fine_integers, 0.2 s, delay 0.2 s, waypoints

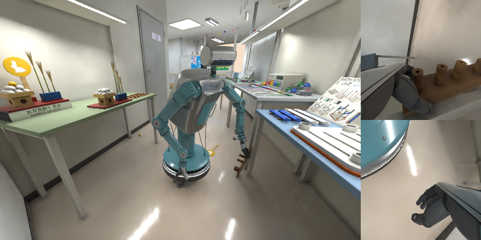R 153 -334 269, -40 -57 -72, 80 16 -57, 24, tips 15 27 124, 21 66 125, 4 66 126. L 484 319 282, 59 12 -80, -20 98 0, 72, tips 15 -4 125, 22 -93 125, 4 -90 125. Base. Camera 615 -872 1036, -57 73 -37, 79 61 -1
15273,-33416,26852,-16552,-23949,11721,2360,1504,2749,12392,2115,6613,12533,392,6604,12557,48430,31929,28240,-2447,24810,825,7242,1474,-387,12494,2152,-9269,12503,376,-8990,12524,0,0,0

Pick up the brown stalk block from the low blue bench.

15331,-33402,26832,-16565,-23968,11732,2303,1490,2733,12393,2112,6610,12535,390,6608,12554,45139,31282,28740,-2344,23797,922,5769,1676,-2919,12314,2038,-7347,12471,386,-8426,12444,44,-29,-10
